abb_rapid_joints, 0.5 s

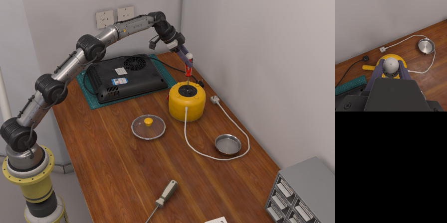R joints -18 51 3 41 -26 59 56, 704 137 1031, 55 -22 -81, -47 -88 -8, 33. Camera 56 -957 1934, 33 65 -69, 90 -42 3
MoveAbsJ [-18.2,51.4,2.8,40.7,-26.1,58.6,56.3], vmax, fine, tool0;
g_MoveTo 32.6;

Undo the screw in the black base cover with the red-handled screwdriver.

MoveAbsJ [-10.3,42.0,7.3,53.6,3.7,40.3,-1.1], vmax, fine, tool0;
g_MoveTo 0.0;
